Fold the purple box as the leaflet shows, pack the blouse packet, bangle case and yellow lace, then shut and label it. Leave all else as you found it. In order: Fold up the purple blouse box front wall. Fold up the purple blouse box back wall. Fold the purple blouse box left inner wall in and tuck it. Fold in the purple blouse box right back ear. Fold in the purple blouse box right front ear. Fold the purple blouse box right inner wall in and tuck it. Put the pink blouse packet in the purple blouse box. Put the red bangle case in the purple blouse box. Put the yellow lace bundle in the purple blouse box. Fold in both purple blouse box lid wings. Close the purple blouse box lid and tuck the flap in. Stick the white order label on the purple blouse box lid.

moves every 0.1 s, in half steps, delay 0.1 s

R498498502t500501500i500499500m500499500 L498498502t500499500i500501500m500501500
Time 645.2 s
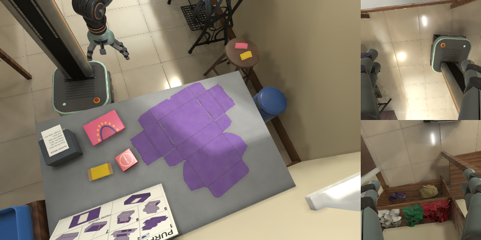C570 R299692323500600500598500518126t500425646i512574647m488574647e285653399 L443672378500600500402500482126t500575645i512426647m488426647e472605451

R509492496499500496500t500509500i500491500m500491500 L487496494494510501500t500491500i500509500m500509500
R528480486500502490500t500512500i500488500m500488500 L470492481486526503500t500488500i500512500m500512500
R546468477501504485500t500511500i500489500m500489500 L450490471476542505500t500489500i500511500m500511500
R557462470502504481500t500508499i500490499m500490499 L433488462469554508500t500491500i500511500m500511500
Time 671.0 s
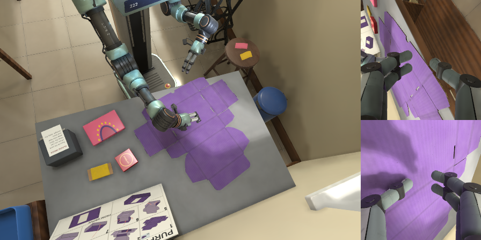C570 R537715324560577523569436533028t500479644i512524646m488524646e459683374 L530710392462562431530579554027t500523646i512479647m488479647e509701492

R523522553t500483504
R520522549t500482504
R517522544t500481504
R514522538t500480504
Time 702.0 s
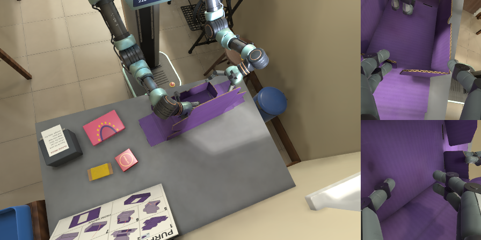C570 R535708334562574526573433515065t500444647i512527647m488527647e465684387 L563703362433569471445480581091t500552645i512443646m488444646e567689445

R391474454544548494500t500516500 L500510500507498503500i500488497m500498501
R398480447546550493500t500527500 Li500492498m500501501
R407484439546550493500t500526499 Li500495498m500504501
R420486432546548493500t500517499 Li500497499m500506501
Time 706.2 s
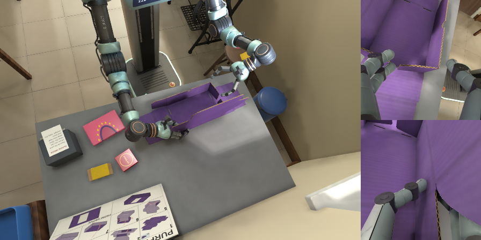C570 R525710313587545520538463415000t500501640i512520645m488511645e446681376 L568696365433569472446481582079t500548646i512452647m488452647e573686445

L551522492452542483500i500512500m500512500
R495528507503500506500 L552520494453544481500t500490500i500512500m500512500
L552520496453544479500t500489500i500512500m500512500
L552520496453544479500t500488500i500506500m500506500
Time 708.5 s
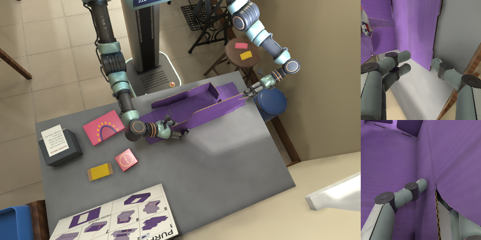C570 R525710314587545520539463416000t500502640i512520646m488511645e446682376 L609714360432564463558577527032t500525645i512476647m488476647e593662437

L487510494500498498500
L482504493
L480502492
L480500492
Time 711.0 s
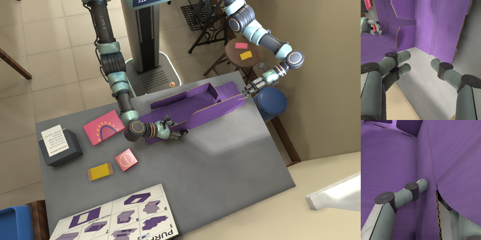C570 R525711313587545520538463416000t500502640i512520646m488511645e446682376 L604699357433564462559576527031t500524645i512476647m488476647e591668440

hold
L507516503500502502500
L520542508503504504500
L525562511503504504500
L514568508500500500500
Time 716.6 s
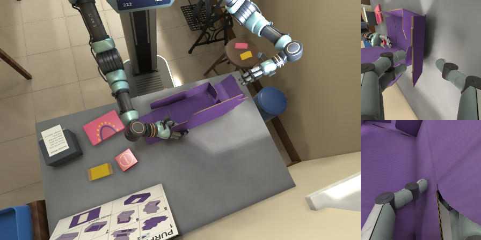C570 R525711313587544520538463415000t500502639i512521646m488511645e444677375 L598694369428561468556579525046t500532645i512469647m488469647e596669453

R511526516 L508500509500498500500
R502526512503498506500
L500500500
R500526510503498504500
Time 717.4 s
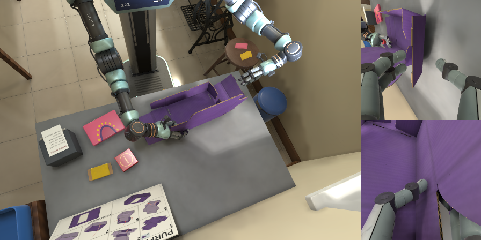C570 R525711313587545520538463415000t500502639i512521646m488511645e444676374 L598694369428561467556579525046t500532645i512469647m488469647e597668454

R498528509 L505580513
L478570500
L457526486
L448476475502498498500
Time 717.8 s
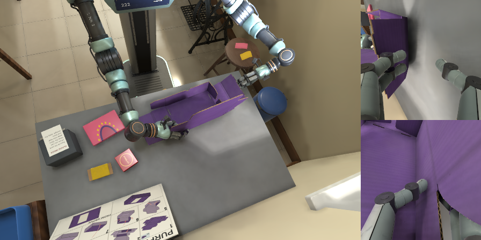C570 R525711313587545520538463416000t500502639i512521646m488511645e444676374 L599709372428561467555579525046t500532645i512469647m488469647e594672454

L444452474
L442452475
L430464467
L421478462500500500500m500501500
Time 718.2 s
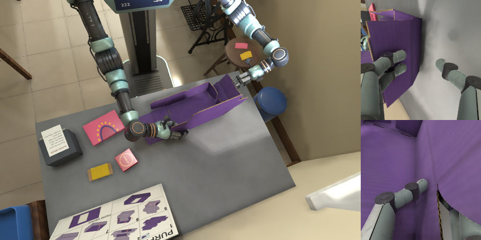C570 R525711313587545520539463416000t500502639i512521646m488511645e444676374 L587702366429562467556578526046t500532645i512469647m488469647e592674455

L428492467t500499500
L442500473t500500501
L455504478500500498500t500496499i500503499m500503499
L464508483503500493500t500493499i500506499m500505499
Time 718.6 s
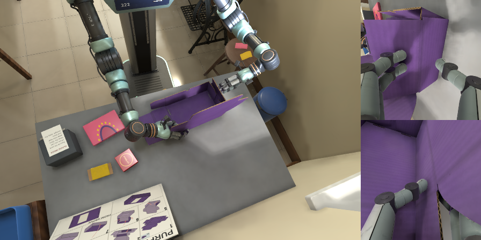C570 R525711313587544520539463416000t500502639i512521646m488511645e444676374 L572699359429562467556578526045t500532645i512470646m488470647e586680451

L467514486505500483500t500499500i500500501m500499501
L471518489505500473500t500502500i500497501m500496501
L478516492504500471500t500504501i500494502m500494502
L487512494505498475500m500497500
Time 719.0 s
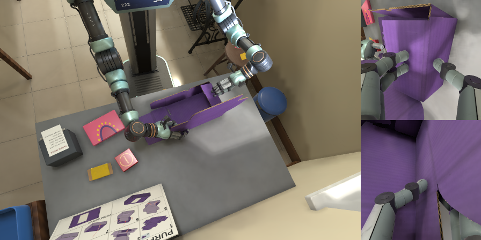C570 R525711313587545520539463416000t500502639i512521646m488511645e444676374 L565702356437571469565570528040t500529645i512473646m488472647e580685447

L491512496506498476500i500497501m500499500
L491512498504500477500
L493510495497504474500
L495510495488506472500
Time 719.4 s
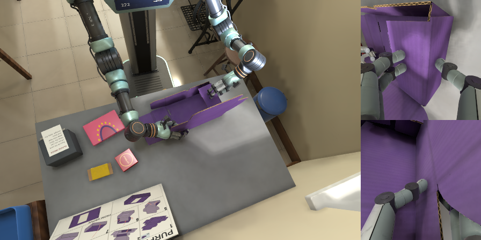C570 R525711313587545520539463416000t500502639i512521646m488511645e444676374 L563704355451582471577557530047t500532646i512467647m488469647e574688443

L495510495484508471500i500502500
L497510494484512469500t500501500i500501500m500499500
L498510492485518466500
L498512490489524463500i500502500
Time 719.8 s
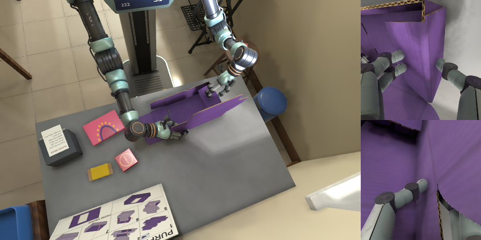C570 R525711313587545520539463416000t500502639i512521646m488511645e444676374 L562706354468588464589541520048t500533646i512466647m488469647e569692444

L500512490491526463500t500500499
L500512492491526463500t500502499i500501500m500498500
L502514491495526464500
L503514493497526462500i500503500m500498500
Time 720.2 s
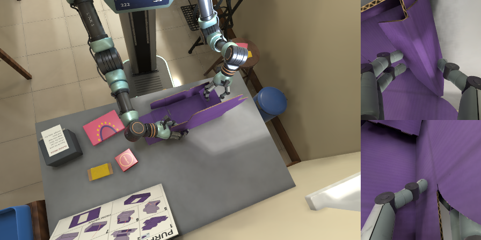C570 R525711313587544520539463416000t500502639i512521646m488511645e444676374 L563707352485591461599517501052t500535645i512464647m488468647e559696441

R498528509 L505516493498526460500i500506500
L507518495498526460500t500496500i500505500m500503500
L511522494497534456500t500493500i500507500m500505499
L517526495498542449500m500505499
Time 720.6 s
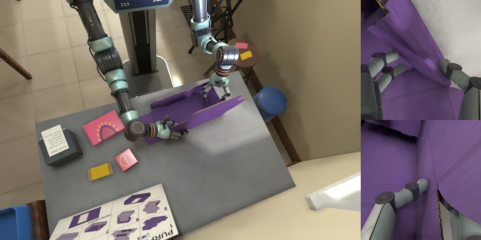C570 R525711313587544520538463416000t500503639i512521646m488511645e444675374 L563706350501591459598491482060t500539645i512457646m488467647e547698438

L520530496499542451500t500492499i500512501m500501499
L520532500501542453500t500495499i500507502m500501500
L523536504506538456500t500491499i500512502m500502500
L525538503509532462500
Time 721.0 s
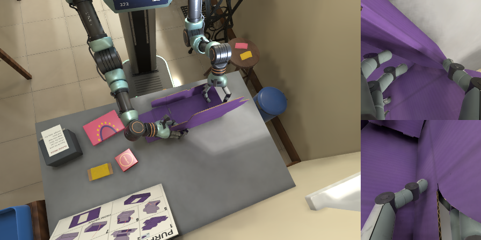C570 R525711314587544520539463416000t500503639i512522646m488511646e444676374 L564704348515587453585464462068t500544646i512448644m488471646e539700437

R498526498501500506500 L529538504512528467500m500501500
L527534505513524473500m500502500
R491526494 L526530507510516480500t500502501i500508503m500490501
Li500506503
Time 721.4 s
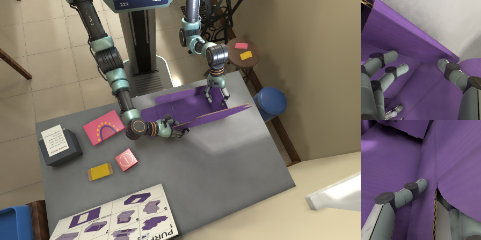C570 R526711315587544521539463416000t500501640i512523647m488510645e445676375 L565705348521586454571454447052t500535645i512459644m488473646e534700436

L520524508t500503500
Li500503503
hold
R506504497500500500500 L506504497500500500500
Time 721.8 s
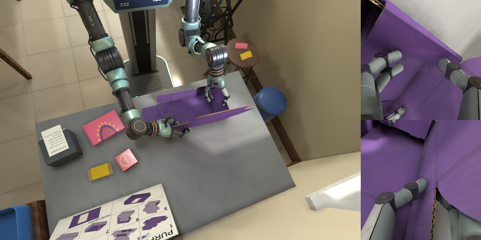C570 R526711316587544521539463416000t500501641i512523647m488509645e445676375 L565705348522586454569453445058t500538645i512463645m488463647e533700437

hold
R502504498 Li500501502
hold
R495504505
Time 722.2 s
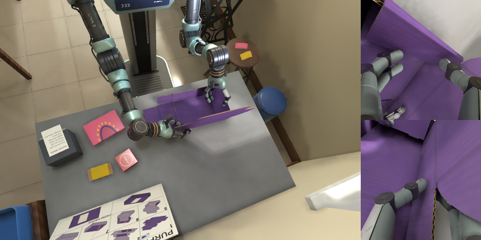C570 R528711315587544521539464415000t500501641i512523647m488509645e445677375 L566705347521586454570454446058t500538645i512464648m488463647e534700436

hold
R494510503 L504500501496498499500t500503500i500496499m500497499
R492520502 L508496498487494498500t500500501i500499499m500501500
R487530505 L514496497488488500500t500508501i500490499m500492500
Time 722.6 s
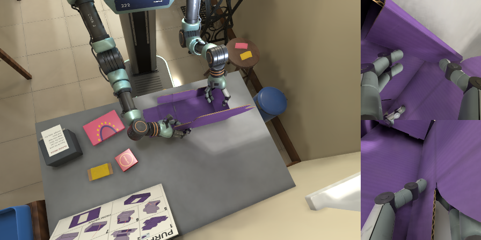C570 R528711315588544521538463415000t500501640i512523647m488510645e445677376 L566705347522586453570453447058t500538645i512463648m488462647e533700437

R483538509 L516498497493482505500t500502500i500497499m500499500
R480542514 L520500496498478513500t500509500i500489499m500491500
R479544516 L520504496504480520500t500504500i500495499m500498500
R480538514 L517508495507486527500t500505500i500493499m500494500
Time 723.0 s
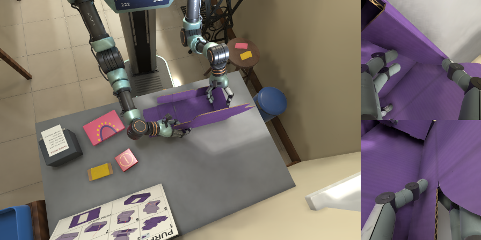C570 R527712316588542520538461416000t500503639i512524647m488512646e444678376 L569704347524584451579453459070t500543646i512455647m488458647e536700438

R482534512 L515514495511494535500t500500499i500496499m500501500
L511518496515502534500t500497500i500504500
L505518495518510531500t500497500
L501512494514512520500i500506501
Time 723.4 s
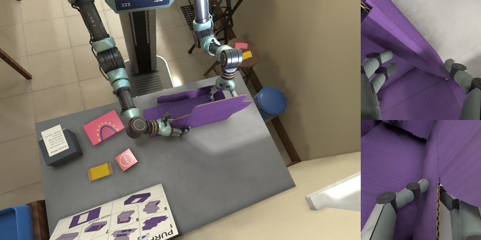C570 R527713317588542520538461416000t500504639i512524647m488514646e444679378 L572707346506591459589476462077t500546645i512450646m488456647e553696435

L499506496508508509500i500501501
Lt500495500i500505501m500504500
L498500500t500488499i500510500m500509499
L500500500500500498500t500482497i500515499m500514498
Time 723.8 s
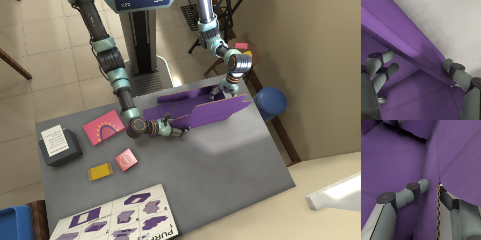C570 R526713317588542520538461416000t500504639i512524647m488514646e444679378 L572708346495594465589488455072t500544646i512452647m488457647e558693432

L500502498497506494500t500475495i500522498m500518497
L500504498493514487500t500483497i500517499m500510499
L502506498492520481500t500483496i500520498m500508499
L504508497491522475500t500488498i500516499m500499501
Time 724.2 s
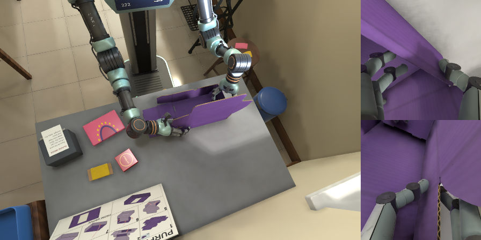C570 R526713317588542520538461416000t500504639i512524647m488514646e444680378 L573708346497593463587484453056t500537645i512454647m488474645e558693433

L506510499490524471500t500490498m500497501
L510512498490526471500t500499500i500509501m500489502
L512514500494530471500t500499500i500515501
L515514501498532468500t500494499i500506501m500502500
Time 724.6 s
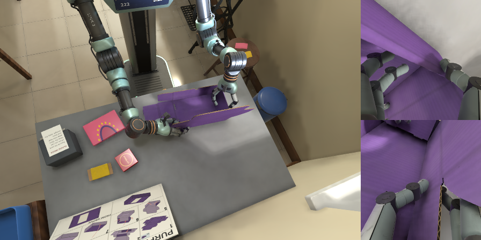C570 R525713317588542520538462416000t500504639i512526647m488512646e444680378 L573708345504591458579471446061t500539646i512451645m488471646e555695435

L517516503504532469500t500482497i500513500m500513498
L517514505508534468500t500468493i500522499m500522495
L516512509506532470500t500458487i500532497m500526492
Lt500457487m500519494
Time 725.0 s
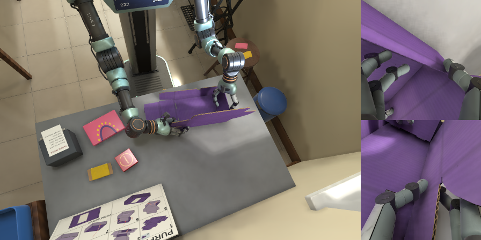C570 R525713318588542520538462416000t500503639i512526647m488511646e444680378 L574707343509591459570464438065t500544646i512447645m488478645e553695433

Lt500459487i500536498m500510497
L509514513t500463489i500535499m500500501
Lt500468491i500530500m500494503
L505514513503516493500t500472493m500491504
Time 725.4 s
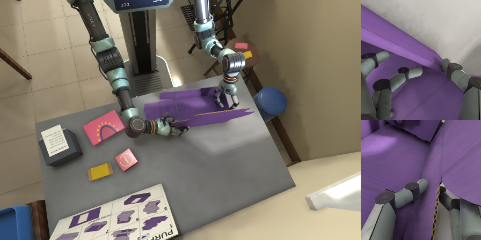C570 R525713318588542520538462416000t500503639i512526647m488511646e444680379 L575707343510591460569464437054t500540646i512444645m488495639e553695432

L500510512505498515500t500483497i500525501m500483505
L496508511507488523500t500497500i500518502m500474505
L493502505508488519500t500505501i500513501m500475504
R492530500 L492498502509486517500t500506500i500510500m500482501
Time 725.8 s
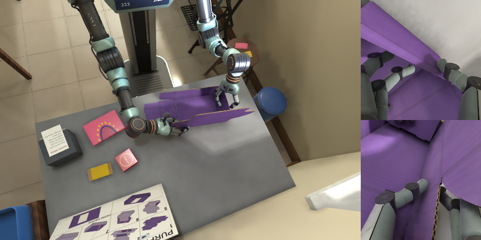C570 R525713318588543520538462416000t500503639i512526647m488511646e443680379 L575708345501593464580478444051t500535645i512454646m488479645e558693432

R493532503 L494496501510480518500t500501500i500503500m500495500
R491534508 L497498507508472521500t500500499i500506500
R490536512 L496502513507460525500t500499500i500501500m500501500
R491536514 L495504517505452526500t500494499i500504499m500504499
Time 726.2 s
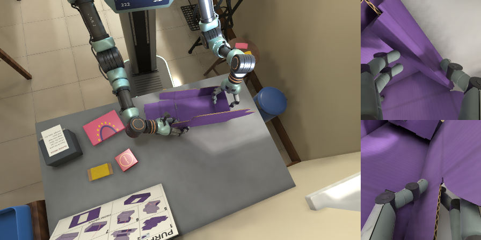C570 R525713318588542520537462416000t500503639i512526647m488511646e443681379 L573707346492595469590494458061t500540645i512460647m488464647e561691431

R489536514 L496504521502448520500
R489536514 L496504521500442518500
L496504521497442517500i500501500
L496502521497440517500
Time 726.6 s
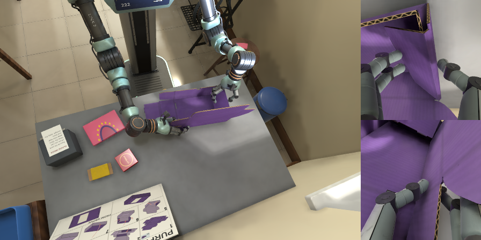C570 R525713319589542519537461416000t500504639i512526647m488513646e443682380 L573708351489594466599511496052t500535645i512463646m488467646e564692437

L496500521499440516500
L496500521499444515500t500501501i500503501m500499501
L496500521500448512500t500503501i500502501m500497501
L494500522502452510500t500504501i500500501m500495501
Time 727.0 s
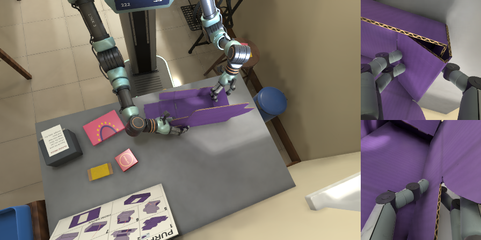C570 R525713319589542519537461416000t500504639i512526647m488513646e443682381 L572708355494592461590522538052t500534645i512463646m488467646e565694446

L494498522505458505500t500502500i500502500m500498500
L492498520507460505500t500505500i500497500m500495500
L490498520505460507500t500501500i500499500m500499500
L489500514506460509500t500502500i500497500m500498500
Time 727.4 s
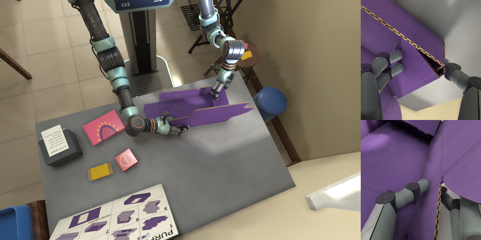C570 R525713319589542519537461416000t500504639i512526647m488513646e443682381 L571708360502593462570526567058t500538645i512463647m488463647e561697448

L487500507504462509500i500501500m500499500
L487500498502466510500t500494499i500505499m500504499
L488500492500472510500t500491499i500506499m500506499
Rt500515490i500471489 L489502488497482507500t500490499
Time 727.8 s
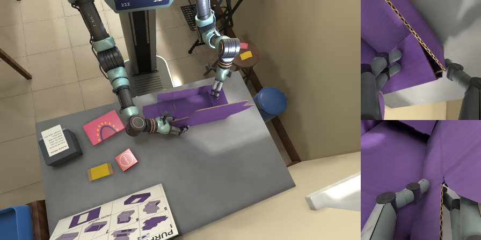C570 R525713319589542519537461416000t500505638i512526647m488513646e443682380 L569708363506594466546528584063t500541645i512463647m488459647e555698447

L493502485t500489499i500504500m500506500
L495502483496502503500t500486499i500503500
L495502483494506503500t500485498i500503499
L495502487t500485498i500503499m500504500
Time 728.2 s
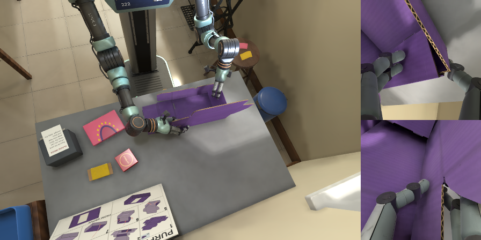C570 R525713319588542519537461416000t500505638i512526647m488513646e443682380 L568707362505594465539530587059t500542645i512468646m488463646e554699445

Lt500485498m500504500
L494502491498500500500i500502500m500505500
Lt500485498i500502500
Lt500484498i500503500m500506500
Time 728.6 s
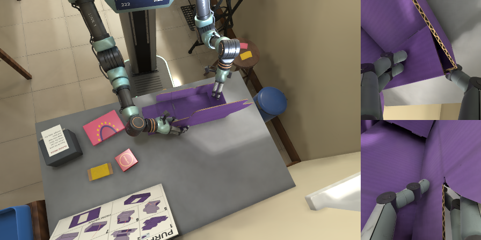C570 R525713319588543519537461416000t500505638i512526647m488513646e443682380 L568708361505593464540532586054t500539645i512471645m488465646e554699446

Lt500483497m500506499
Lt500482497i500503500m500507499
L494500491
Li500503500m500507499
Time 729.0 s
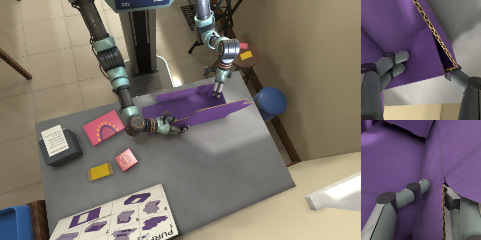C570 R525713319588543519537461416000t500505638i512526647m488513646e443682380 L568708361505593464541532586050t500537645i512474645m488466646e554699446

Lt500485497i500500499m500505499
Lt500489498i500497500m500503499
Lt500491499i500495501m500501500
L495500493498502498500t500494499i500497501
